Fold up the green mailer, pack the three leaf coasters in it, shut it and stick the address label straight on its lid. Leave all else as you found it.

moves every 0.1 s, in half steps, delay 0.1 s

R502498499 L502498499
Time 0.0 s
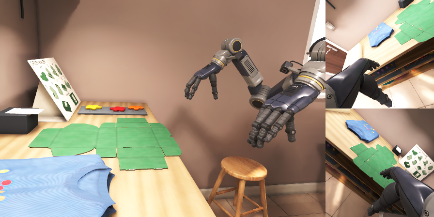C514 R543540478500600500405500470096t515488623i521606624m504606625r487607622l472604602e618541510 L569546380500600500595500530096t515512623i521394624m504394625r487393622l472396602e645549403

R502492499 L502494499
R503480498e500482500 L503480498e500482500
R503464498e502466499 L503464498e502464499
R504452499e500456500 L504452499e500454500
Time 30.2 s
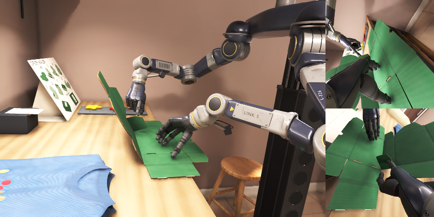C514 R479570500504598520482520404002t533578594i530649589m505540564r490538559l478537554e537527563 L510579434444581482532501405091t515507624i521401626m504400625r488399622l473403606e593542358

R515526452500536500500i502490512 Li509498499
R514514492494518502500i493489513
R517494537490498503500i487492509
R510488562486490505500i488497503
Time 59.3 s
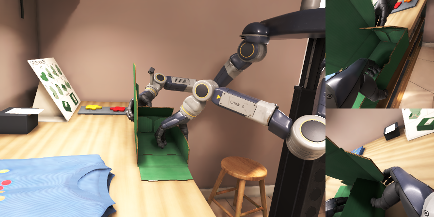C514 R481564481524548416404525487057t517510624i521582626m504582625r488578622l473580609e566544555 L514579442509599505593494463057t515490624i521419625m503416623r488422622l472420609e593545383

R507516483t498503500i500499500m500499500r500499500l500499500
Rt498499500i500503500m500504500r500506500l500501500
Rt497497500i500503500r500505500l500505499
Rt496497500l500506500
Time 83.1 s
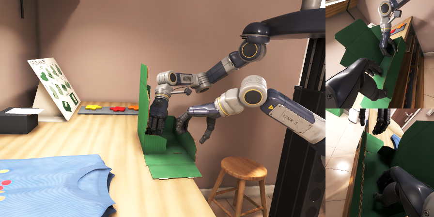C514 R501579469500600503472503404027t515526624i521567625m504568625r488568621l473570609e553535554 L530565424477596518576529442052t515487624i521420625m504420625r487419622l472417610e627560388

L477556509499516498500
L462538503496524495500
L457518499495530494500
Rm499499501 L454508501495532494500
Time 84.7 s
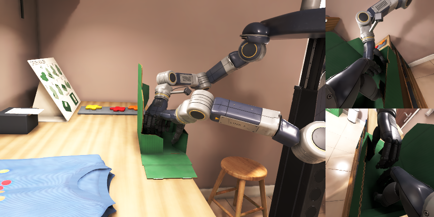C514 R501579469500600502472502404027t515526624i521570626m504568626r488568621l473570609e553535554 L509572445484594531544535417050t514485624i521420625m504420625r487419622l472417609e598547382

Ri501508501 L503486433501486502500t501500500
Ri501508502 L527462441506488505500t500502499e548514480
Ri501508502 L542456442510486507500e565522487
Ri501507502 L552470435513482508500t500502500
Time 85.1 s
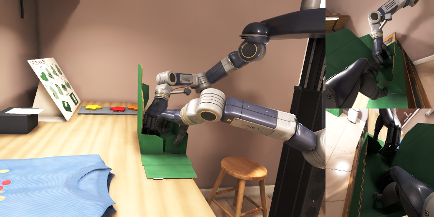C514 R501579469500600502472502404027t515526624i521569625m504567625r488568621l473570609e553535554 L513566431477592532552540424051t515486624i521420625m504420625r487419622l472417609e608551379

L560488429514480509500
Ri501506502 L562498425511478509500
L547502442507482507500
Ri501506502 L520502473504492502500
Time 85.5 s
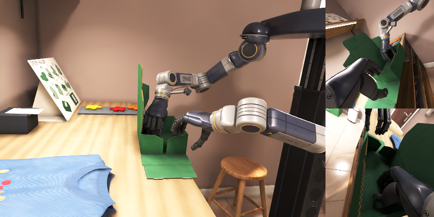C514 R501579469500600502471502404027t515526624i521569625m504568625r488568621l473570609e553535554 L525564416465586536559550437052t515487624i521420625m504420625r487419622l472417609e627559388

Ri501505502
L498502501499500498500
hold
Rm499500500
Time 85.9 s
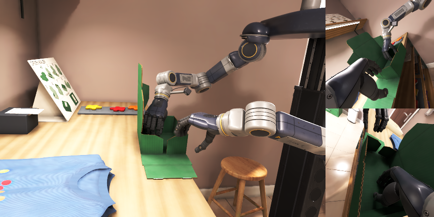C514 R501579469500600502471502404027t515526624i521568626m504568626r488568621l473570609e553535554 L525564415465587536560550438052t515487624i521420625m504420625r487419622l472417609e627560388

Rm500499500
Ri501505502
L500504500
Ri501505501
hold
L498500501
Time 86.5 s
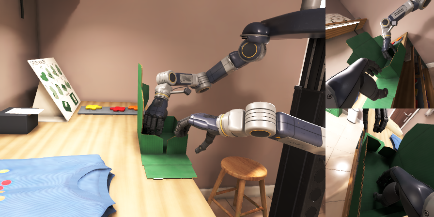C514 R501579469500600502471502404026t515526624i521568626m504567626r488568621l473570609e553535554 L526564415465587536560550437052t515487624i521420625m504420625r487419622l472417609e627560389

hold
L502506496t500504500i500495500m500495500r500496500l500496500
L511536475501494502500t500506500i500493500m500493500r500494500l500494501
Ri501504501 L516566451504488502500
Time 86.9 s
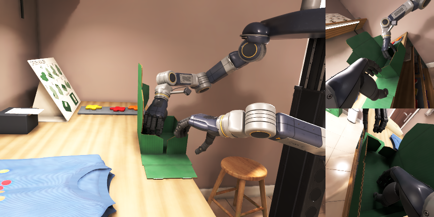C514 R501579469500600502471502404026t515526624i521568626m504567626r488568621l473570609e553535554 L526566414465587536560550438056t515489624i521417625m504417625r487417622l472415609e628560389

L509574444504486502500
L496562451502490503500e509502506
L479514468
L469462488500504500500l500499500
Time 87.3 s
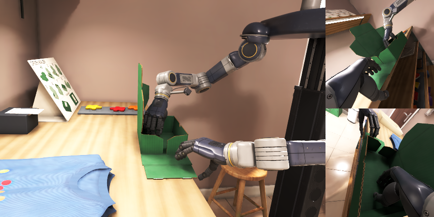C514 R501579469500600502471502404026t515526624i521568625m504567625r488568621l473570609e553535554 L525579403460585535564553445064t515493624i521413625m504413625r487413622l472412609e631561393

Rm500501500 L478430511501516502500
Ri501503501 L489420525504526505500
L490430537504532505500t497496500
L487446544501536502500t497494500
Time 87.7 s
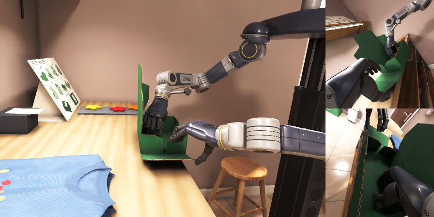C514 R501579469500600502471502404026t515526624i521568625m504567625r488568621l473570609e553535554 L522563407465583543552555435069t517497624i521413625m504413625r487413622l472411609e623556381

L486458549497536500500t496494500
L487464554493536497500t496493500e438456459
L491470559488534494500
Ri501503501 L493474562481530491500
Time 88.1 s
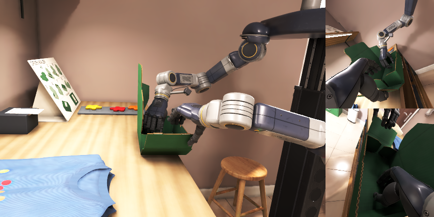C514 R501579469500600502471502404026t515526624i521568625m504567625r488568621l473570609e553535554 L520555419480587546534550421065t513493624i521413625m504413625r487413622l472411609e609546372

L492478567476524490500t501496500
L491484573471518491500
L490488579469510491500
L488494573471504491500t502498501e439456507
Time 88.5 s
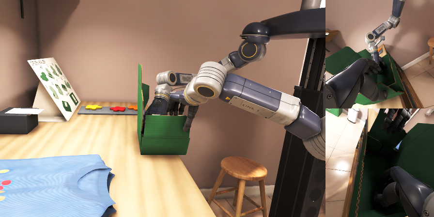C514 R501579469500600502471502404026t515526624i521568625m504567625r488568621l473570609e553535554 L519552432491595531525532409063t513491624i521413625m504413625r487413622l472411609e597539371

L495498521497500500500e486488501
Rm499501500 L502502462523496508500t503499501
Ri501502501 L505504432534494510500
L504506428534494510500t501500500
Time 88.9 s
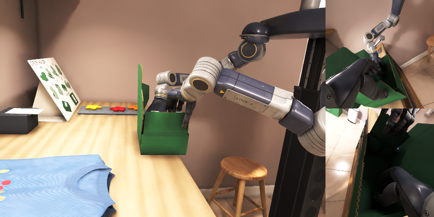C514 R501579469500600502471502404027t515526624i521568625m504568625r488568621l473570609e553535554 L518552430489592536526538411063t516491625i521413625m504413625r487413622l472411609e597539371

Ri501501502 L501508420531494509500t501501500
L501508410526494508500
Rm501500501 L500508401516494505500t500501499e517498485
Rm501499500 L498510398512494503500t499501499e506486478
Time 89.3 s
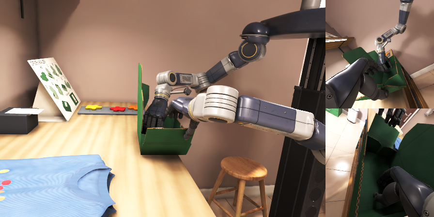C514 R501579469500600502471502404027t515526624i521567626m503568625r488568621l473570609e553535554 L518553414482583552527555421064t516492625i521413625m504413625r487413622l472411609e604543371

L497512396510492503500e500482480
L500520401507492503500t499501500e499482481
L508542415503490500500e505490486
L510562439499488498500
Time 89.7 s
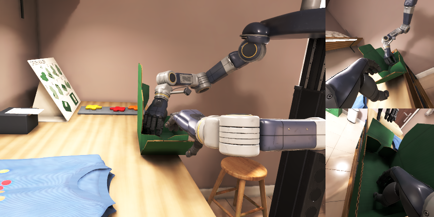C514 R501579469500600502471502404026t515526624i521567626m504567625r488568621l473570609e553535554 L518557392477579557530562427065t515493624i521413625m504413625r487413622l472411609e605540367

L502566489497498500500
Ri501503500 L489556543500510500500
L478526578506520501500
L474492590511526505500
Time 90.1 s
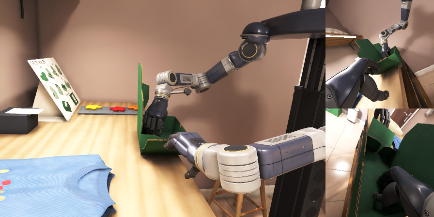C514 R501579469500600502471502404026t515526624i521567625m504567625r488568621l473570609e553535554 L516570395479578560526563427065t515493624i521413625m504413625r487413622l472411609e601541370

L474470590514528505500
L476460589515524504500e444478525
L478464592504514502500e470492520
L482476595489506498500
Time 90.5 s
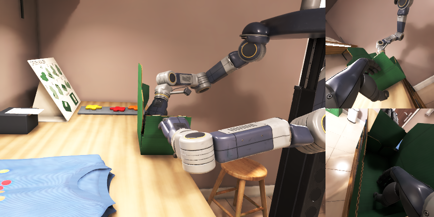C514 R501579469500600502471502404026t515526624i521567625m504567625r488568621l473570609e553535554 L511562416488572568512569429065t515493624i521413625m504414625r487413622l472411609e591538376

Ri501502502 L488488585478500496500
L488500573469498495500
L489510563465500493500
L489512553464500494500i500497500
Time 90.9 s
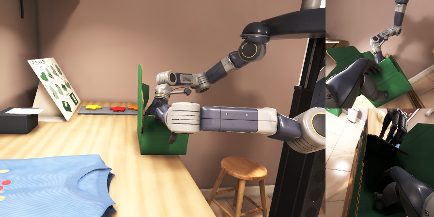C514 R501579469500600502471502404026t515526624i521567626m504567625r488568621l473570609e553535554 L509562431492585551514552416064t515493624i521414625m504414625r487413622l472411609e588538378

L492512533464500494500i500499500m499499501e479474495
L496512518464498494500e479470491
L498510511464498494500i500501500
L500510510468500493500
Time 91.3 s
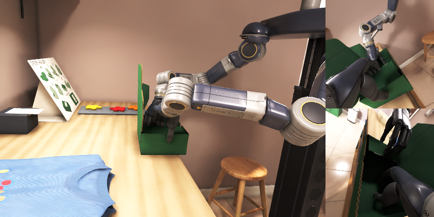C514 R501579469500600502471502404026t515526624i521567626m504567625r488568621l473570609e553535554 L508565436495596529516529406065t515493624i521413625m504413625r487413622l472411609e585533377

L499506506480500497500
hold
Lm501500500
hold
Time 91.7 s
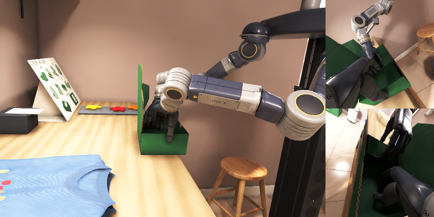C514 R501579469500600502471502404026t515526624i521568626m504567625r488568621l473570609e553535554 L507566436497598517517517403065t515493624i521414625m503413625r487413622l472411609e582530377

L500502500497500500500t500495500i500505500m500504500r500504500l500502500
L501510502483500500500m500505500r500505500l500503500
L502516503470500502500t500499500i500505500r500505500l500502500
Ri500502500 L502518503468500503500t500501500i500505500m500505500r500505500l500499499
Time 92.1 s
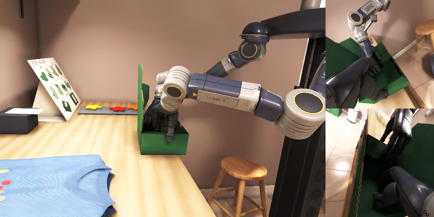C514 R501579469500600502471502404026t515526624i521567626m504567625r488568621l473570609e553535554 L507567436496600505517506402059t515491624i521418625m504416625r487418622l473417611e580528377

L502522499471500504500i500505500m500505500r500505500l499497498
L502522496476500505500i500505500m500505500r500505500l499497498
Ri501501501 L502520496479502505500i500500501m500505500r500505500l499492498
L502518496482502503500i500499500m500505500r500505500
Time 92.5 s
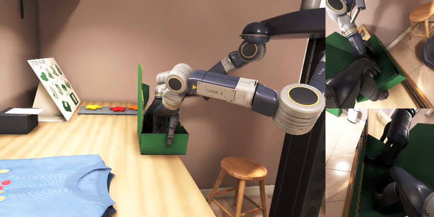C514 R501579469500600502471502404026t515526624i521568625m504567625r488568621l473570609e553535554 L508571435493599488517489402055t515492624i521423625m504421626r487423622l473417611e579526378

L502518496484500499500t500499500i500501500m500501500r500504500
Ri501500502m500501501 L501516494489500498500t500491500i500505499m500501499
L503514493492500499500e493490500
L503508493t500492500i500505500m500502500r500502500
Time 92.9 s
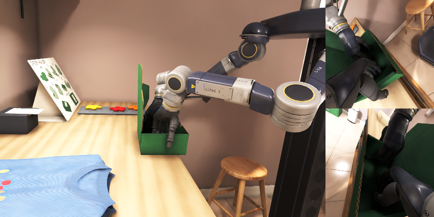C514 R501579469500600502471502404026t515526624i521567626m504567626r488568621l473570609e553535554 L508575433493597477516478404046t515485624i521424625m504424625r487428622l472410609e577524379

L501504492503500500500t500494499i500505500m500503500r500503500
L501502492508500501500i500506500m500504500r500504500
L501498492511500502500t500496500i500506500m500504500r500504500
L503498493512500503500t500497500i500506499m500504500r500504500
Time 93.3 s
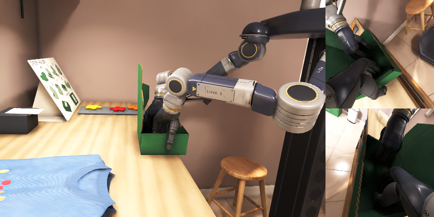C514 R501579469500600502471502404026t515526624i521567626m504568626r488568621l473570609e553535554 L508575432492598482516483403037t515479624i521427626m504428625r487431622l472410609e579526377

Ri501501500 L503496493514500502500t500497500i500506499m500503500
L501496492514500502500t500497500i500506499m500504500
L500498493514500502500t500497500
L501498494511500502500t500497500i500506500m500503500
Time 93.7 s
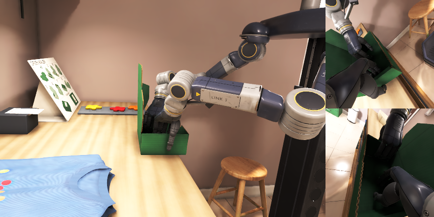C514 R501579469500600502471502404026t515526624i521567625m504568625r488568621l473570609e553535554 L508575431491599491516493402031t515476624i521431625m504431625r487433622l472410609e582528376

L501500494508500501500t500497499i500506499m500503499r500502499
L501502494506500501500t500497499i500506499m500504499
Rm499500500 L500502493506500501500t500496499i500507498m500505499
Rm499499500 Lt500496499i500507498
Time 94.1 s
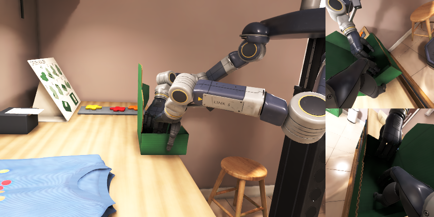C514 R501579469500600502471502404027t515526624i521568625m504568625r488568621l473570609e553535554 L508575431490599498516500401024t516472623i521433625m504433625r487434621l472410609e584531375

Lt500495499i500508498
L501500494t500495499m500504499
Lt500494499i499509498m500505499
Ri500500501 Li499510498
Rm501500500 Lt501493499i499511498m501506499
Lt501492498m501506498r500502500
Lt501491497i500511497r500501500
Ri501499501 Lt501490497i500512497m500507498r500502500l500501500
